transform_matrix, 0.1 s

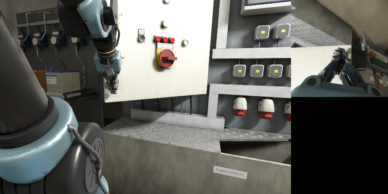R 446 376 888, 26 56 -79, -91 41 -1, 0. Camera 291 -285 973, 40 90 -18, 91 -41 1
matrix: -0.319 -0.912 0.259 0.446 -0.719 0.411 0.560 0.376 -0.617 -0.007 -0.787 0.888; gripper: 0.000

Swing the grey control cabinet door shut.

matrix: -0.337 -0.905 0.261 0.443 -0.712 0.426 0.558 0.430 -0.616 0.003 -0.787 0.889
